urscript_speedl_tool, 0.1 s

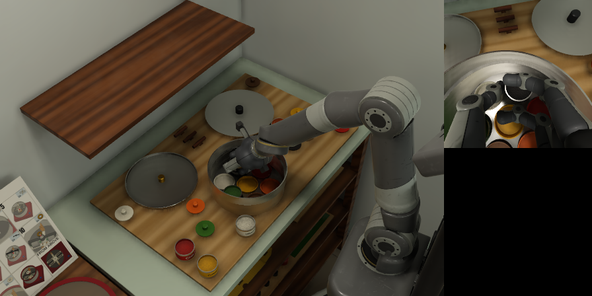R 6 1262 1132, -34 83 45, 83 3 56, 52, tips 0 -37 180, 30 -16 152, 0 38 183, -30 -23 134. Base. Camera 1321, -3 73 69, 100 4 0

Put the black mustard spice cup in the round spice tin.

speedl(in_tool([-0.003, -0.002, 0.002, 0.00, 0.00, 0.00]), a=5)
rq_move(193)
set_thumb([0.000, 0.000, 0.000])
set_index([0.000, 0.000, 0.000])
set_middle([0.000, 0.000, 0.000])
set_ring([0.000, 0.000, 0.000])
set_base([0.000, 0.000, 0.00])
